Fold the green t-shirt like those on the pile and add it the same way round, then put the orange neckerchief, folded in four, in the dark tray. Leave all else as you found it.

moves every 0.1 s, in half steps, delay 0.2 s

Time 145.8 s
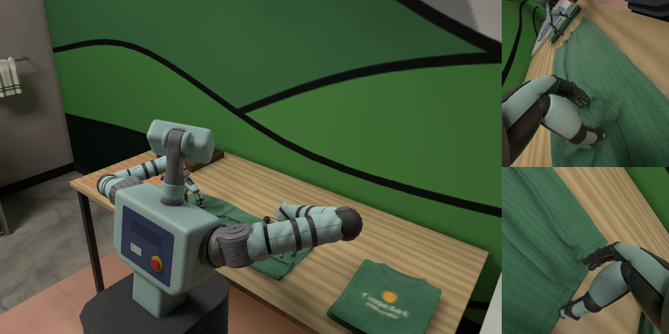C527 R542742546483596479561527574070t512498604i518581605m504580605e569662478 L444739626502600499413502549046t513490605i518431605m503431605e363706602

L517456489
L521458488
L523462487
L523468487
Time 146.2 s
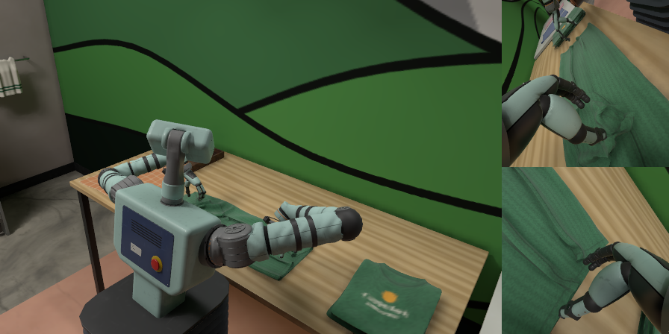C527 R542742546483596479561527574070t512498604i518581605m504580605e569662478 L447731624502600499413502549046t513490605i518431605m503431605e364702604

L519474488
L510484494
hold
hold
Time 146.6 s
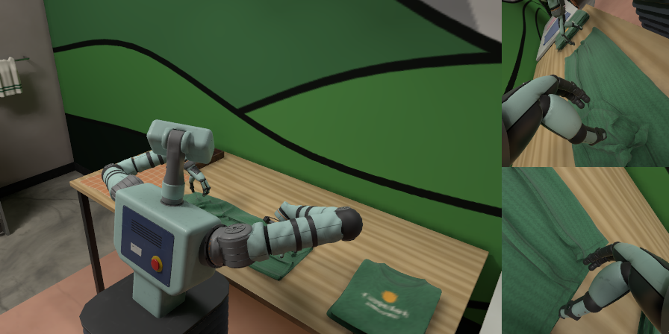C527 R542742546483596479561527574070t512498604i518581605m503580605e569662478 L451725622502600499413502549046t513490605i518431605m503431605e367698607

L499496496 B500499500
B500490500
B500475500
B500462500
B500457500
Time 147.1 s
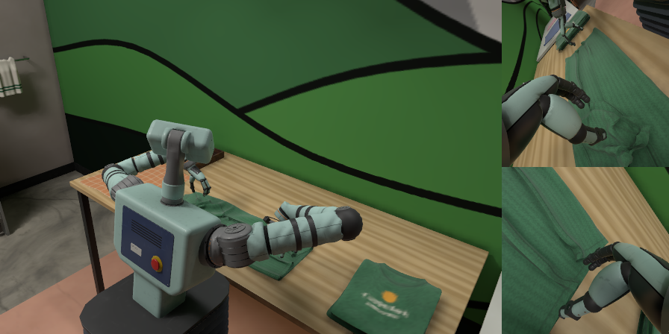C527 R543742545483596479561527574070t512498604i518581605m504580605e573662475 L453725621503600498413503549046t513490605i518431605m503431605e371698604

B501460500
B501471500
B500487500
hold
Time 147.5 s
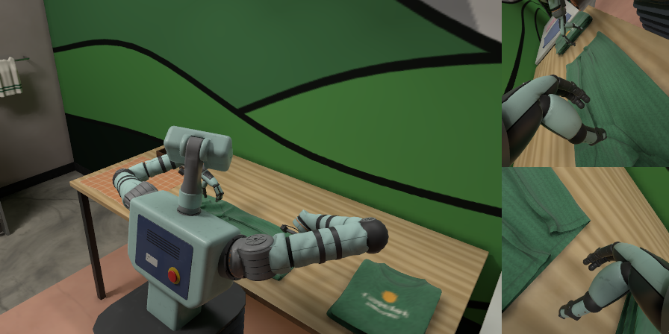C527 R558743532482596480561527574070t512498604i518581605m504580605e584662466 L468724609502600500413502549046t513490605i518431605m503431605e382698595

hold
hold
hold
hold
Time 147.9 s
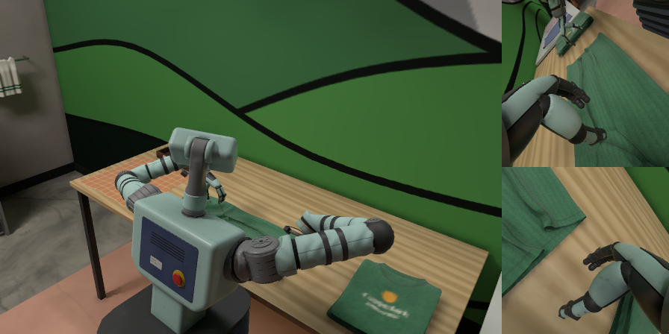C527 R558742532483596479561527574070t512498604i518581605m504580605e587662464 L468725609502600499413503549046t513490605i518431605m503431605e384698593

hold
hold
hold
R494494496502504499500t500506500i500495500m500494500 L509498496t500495500i500505501m500505500
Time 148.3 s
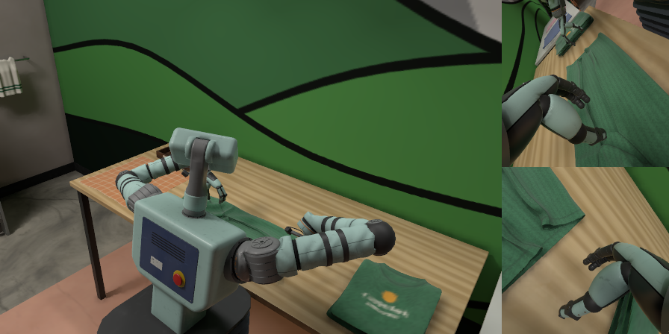C527 R559743531483596479561527574070t512498604i518581605m504580605e587662464 L469725608502600499413502549046t513490605i518431605m503431605e385698593

R493492492501510497500t500512500i500489500m500489500 L525496492500502500500
R491492493501514497500t500512500i500489500m500488500 L531496490i500505500m500505500
R488492492501514497500t500512500i500489500m500488500 L533498491500502500500t500497499m500502499
R486490492503514497500t500503500i500498500m500499500 L533496491t500490498i500506499m500504499
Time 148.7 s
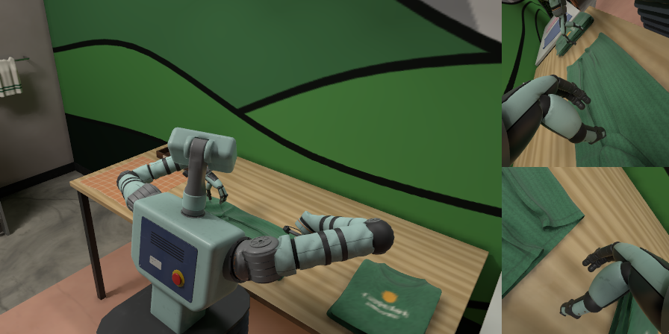C527 R558742531483597481565526571055t513505605i518573606m504573605e586662465 L472725607502600499413502550038t513486605i518435606m503435605e388699595

R484488491503516497500t501516498i499490499m500495499 L535496491502504499500t500499500i500502500m500501500
R484488491502518495500t500502500i500496500m500497500 L539498489i500499500
R484490491500518496500t500501500i500498500m500499500 L542498488499502498500
R484492491501518497500t501513497i500490498m500494499 L544498487499504498500
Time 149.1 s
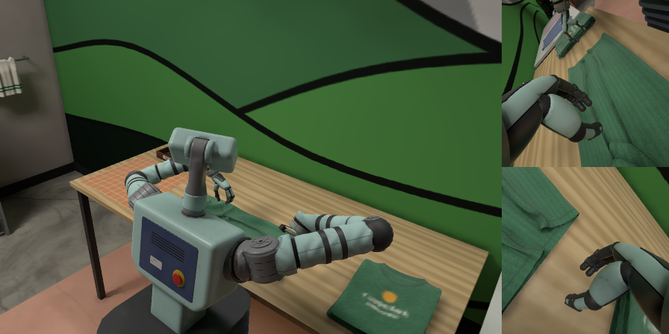C527 R555740530483597484573523564039t513514604i518566605m504567605e586661466 L479725606502600499414502552029t513480604i518440605m504438605e394700597

R484490491503520497500t500499500i500499500m500499500 L544498487
R482490492502522495500i500502500 L544496487500502500500
R480490493502522495500i500505501 L546498486500504500500
R480492493502522495500 L547498484
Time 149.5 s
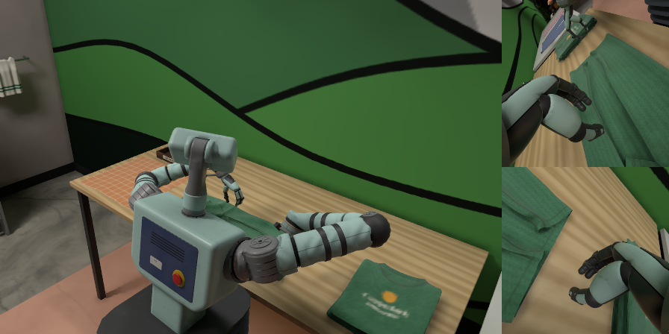C527 R552739529484598488582520553023t513523603i518558604m504561605e585660470 L489725604502600499416502554033t513483604i518437605m503438605e403702599

R481492495502522495500 L549498483501504497500
R481492495502522495500 L551498482501504497500
R481494495502524495500 L549498483500504500500
R481494496502524495500 L549500483500504500500
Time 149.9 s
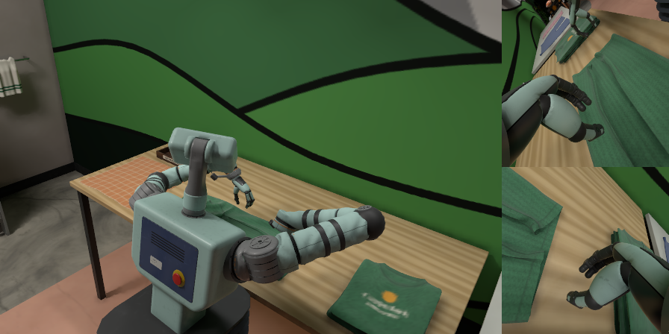C527 R548737528486599492591516538034t513516604i518563605m504563605e583660477 L500726601502600498417502556034t513483604i518437605m503438605e414703601

R481494496502524495500 L550500480502504499500
R482496498502524495500 L550500480501504497500e555510494
R482496498502524495500 L550500480499504498500e555510492
R483496500500524496500 L550500480502504499500e555504492
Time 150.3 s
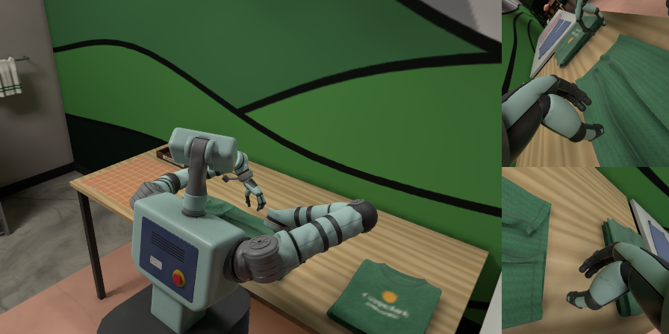C527 R543736527490599497598511518034t513516604i518563605m504563605e579660487 L513726597501600498419502559034t513483604i518437605m503438605e428705600

R484498502500524496500 L548500479502504499500
R482500503500526496500 L547500477499504498500
R481500501499526496500 L547500477499504498500
R482500503499524496500 L547502477
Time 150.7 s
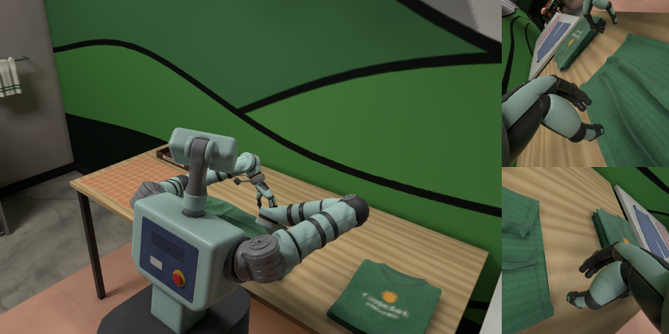C527 R540736528493600500600507502034t513516604i518563605m504563605e577661493 L523727593501600498421502562034t513483604i518437605m503438605e437705599

R484500502499524496500 L547502477
R484500502499522498500 L543506477502500499500
R482502505499522498500 L543508477
R482502505500524496500 L541510478
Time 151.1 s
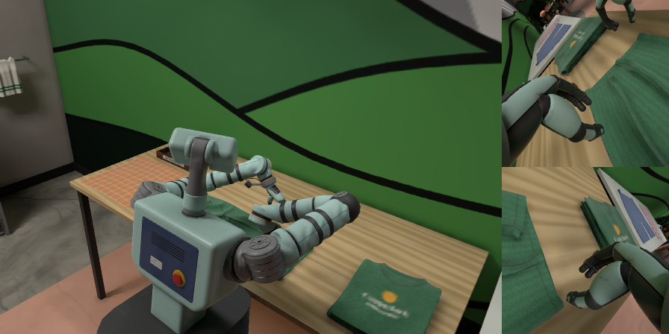C527 R536737529496600500598504482034t513516604i518563605m504563605e572663500 L534728588502600498423503563034t513483604i518437605m503438605e447704596

R484502504499522496500 L539512479
R484502504499520498500 L539516479
R484504504499520498500 L537516479
R487504505499520498500e483506517 L534516478
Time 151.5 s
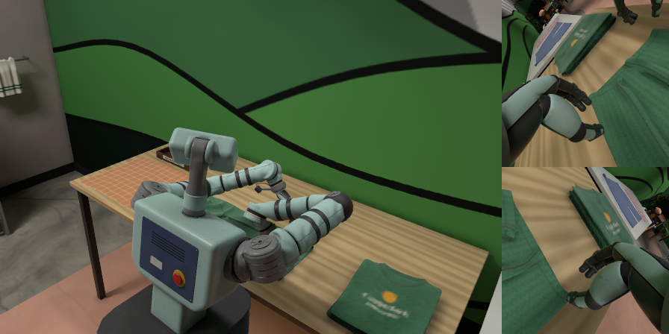C527 R533738530498600499593501464034t513516604i518563605m504563605e568666506 L544732583501600498423502563034t513483604i518437605m503438605e458705591

R487504505501520497500 L533516479
R487502505501518497500 L530514482
R489504504499516498500 L528514483
R490504506499516498500 L526514484
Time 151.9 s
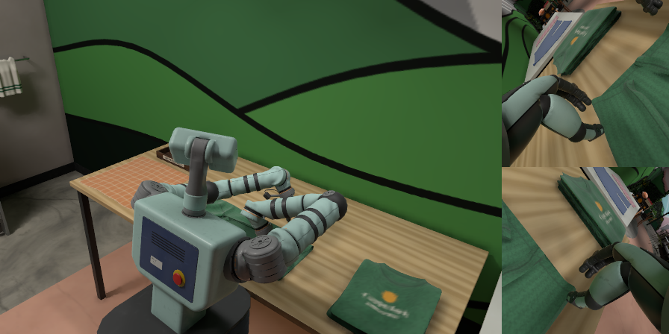C527 R530739532500600499586500449034t513516604i518563605m504563605e565668510 L552736579501600498423502563034t513483604i518437605m503438605e465705586

R490502506499514498500 L523514482
R491502504499512498500 L519512484
R493502503501510497500 L516508487
R494500500501506497500 L509502490
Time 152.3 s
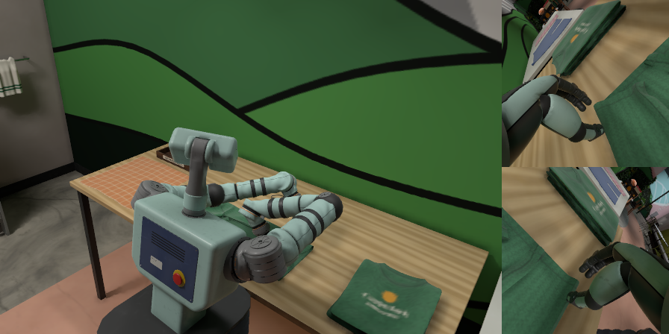C527 R528741533501600498580498440034t513516604i518563605m504563605e563671512 L558740576502600498423502563034t513483604i518437605m503438605e470705581

R497498499
hold
hold
R500502496 L499502496
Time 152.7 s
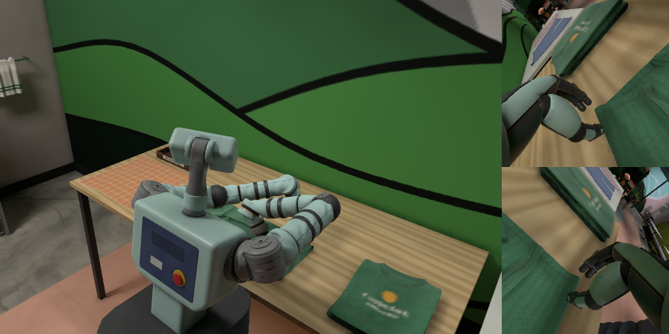C527 R527741534503600498577497437034t513516604i518563605m504563605e562671513 L560741574502600498423503563034t513483604i518437605m503438605e472705580

R504508494 L497508493
R506512493 L498510490
R505514492 L498512488
R505514492 L496514489
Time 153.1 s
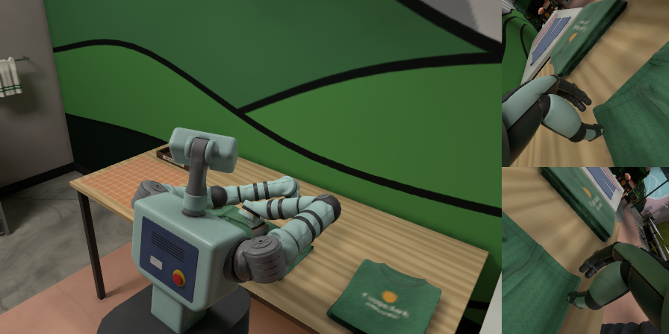C527 R528743533502600498577497437034t513516604i518563605m504563605e563673512 L560743573502600498423502563034t513483604i518437605m503438605e472706580

R504516494 L496516489
R502518495 L497518493
R500520496 L498518494
R499520498 L499518496
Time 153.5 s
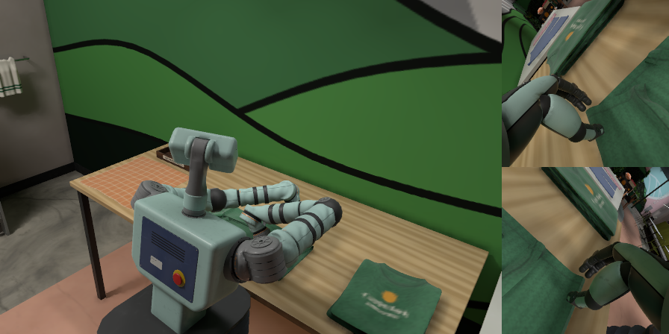C527 R529747532502600498577497437034t513516604i518563605m504563605e564675511 L560747571502600498423503563034t513483604i518437605m503438605e471708579

R499518498 L497518499
R499516498 L497516499
R499516498 L497514499
R499514498 L497512497
